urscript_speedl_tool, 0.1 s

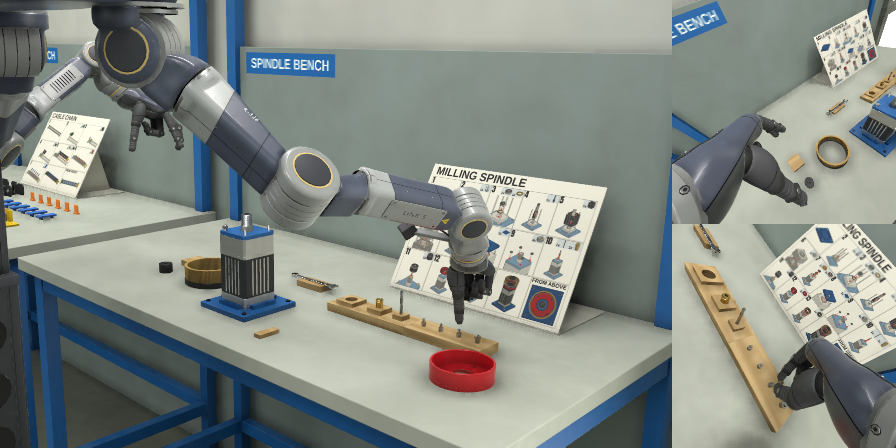R 227 471 1353, 0 100 0, 25 0 97, 0, tips 15 36 124, 16 56 126, 7 44 68, -10 40 60, -21 40 54. L -412 232 1822, 17 94 -30, -86 0 -51, 96, tips 15 8 124, 24 -102 126, 6 -102 125, -10 -40 66, -21 -40 59. Base. Camera 1382, 0 22 98, 100 -1 0

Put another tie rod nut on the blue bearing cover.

speedl(in_tool([0.003, -0.001, -0.017, 0.00, 0.00, 0.00]), a=5) # right
rq_move(254) # right
set_thumb([0.000, 0.000, 0.000]) # right
set_index([0.000, 0.000, 0.000]) # right
set_middle([0.000, 0.000, 0.000]) # right
set_ring([0.000, 0.000, 0.000]) # right
set_little([0.000, 0.000, 0.000]) # right
speedl(in_tool([0.000, 0.000, 0.000, 0.00, 0.00, 0.00]), a=5) # left
rq_move(2) # left
set_thumb([0.000, 0.000, 0.000]) # left
set_index([0.000, 0.000, 0.000]) # left
set_middle([0.000, 0.000, 0.000]) # left
set_ring([0.000, 0.000, 0.000]) # left
set_little([0.000, 0.000, 0.000]) # left
set_base([0.000, 0.000, 0.00])
